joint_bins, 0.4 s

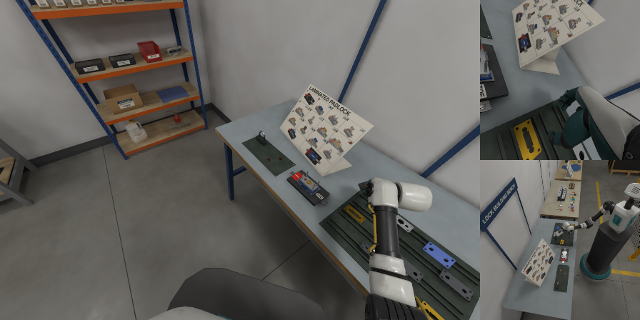R joints 21 18 86 11 -67 5, 564 -368 77, 7 -5 -100, 99 -11 7, 50, tips 15 14 124, 23 80 126, 6 79 125, -10 40 66, -21 39 59. Torso joints 441. Base. Camera 69 17 691, 66 18 -73, 26 -96 0

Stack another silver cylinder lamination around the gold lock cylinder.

130 148 97 108 133 203 138 128 128 128 128 128 128 128 128 128 128 128 128 128 128 128 128 128 128 128
